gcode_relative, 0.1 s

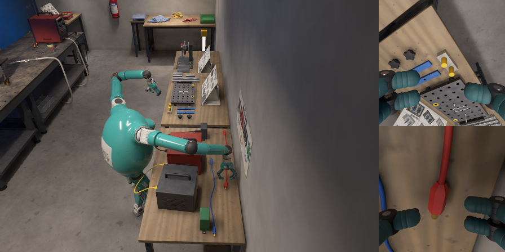R 407 -649 55, -15 -25 -96, 81 -59 2, 43, tips 0 -30 130, 12 30 131, -12 30 131. L 411 303 337, 33 10 -94, -27 96 1, 43, tips 0 31 130, 12 -29 131, -12 -29 131. Base. Camera -603 -1566 1565, 47 64 -60, 80 -60 -1

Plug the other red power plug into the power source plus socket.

T1 G91 G1 X-1.0 Y-1.0 Z-0.5 A-0.1 B0.4 C-2.7 S42.9
T2 G91 G1 X0.0 Y0.0 Z0.0 A0.0 B0.0 C0.0 S43.5
